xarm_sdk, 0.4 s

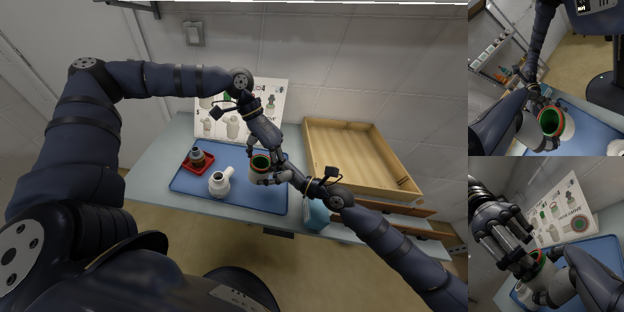R 434 103 122, -41 88 -24, 91 43 0, 61, tips 16 8 125, 24 83 125, 6 84 125, -10 42 56, -22 42 50. L 431 106 178, -1 0 -100, 23 97 -1, 62, tips 15 -7 125, 23 -84 125, 6 -85 125, -10 -41 59, -22 -40 54. Camera 121 37 534, 60 31 -74, 46 -89 0
right.set_servo_cartesian([433.9, 103.3, 122.0, 179.4, -76.2, 115.8])
right.set_gripper_position(538)
right.move_thumb(15.5, 7.8, 124.6)
right.move_index(23.8, 83.4, 125.0)
right.move_middle(6.1, 83.7, 125.1)
right.move_ring(-10.0, 42.4, 56.0)
right.move_little(-21.7, 41.7, 50.4)
left.set_servo_cartesian([431.0, 106.3, 178.1, -179.6, -0.5, 167.0])
left.set_gripper_position(553)
left.move_thumb(15.5, -7.0, 124.5)
left.move_index(23.5, -84.0, 125.3)
left.move_middle(6.4, -85.1, 125.3)
left.move_ring(-9.9, -41.3, 59.3)
left.move_little(-21.8, -40.5, 53.5)

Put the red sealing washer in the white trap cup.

right.set_servo_cartesian([433.9, 103.4, 122.2, 179.3, -76.2, 115.8])
right.set_gripper_position(407)
right.move_thumb(17.9, 43.7, 117.6)
right.move_index(22.0, 65.6, 122.3)
right.move_middle(5.7, 67.9, 121.4)
right.move_ring(-10.3, 41.8, 56.4)
right.move_little(-21.3, 41.8, 50.3)
left.set_servo_cartesian([430.4, 105.9, 167.5, -179.6, -0.5, 167.0])
left.set_gripper_position(423)
left.move_thumb(15.5, -8.0, 124.5)
left.move_index(23.5, -83.0, 125.3)
left.move_middle(6.4, -84.1, 125.3)
left.move_ring(-10.0, -41.4, 59.3)
left.move_little(-21.6, -40.5, 53.4)
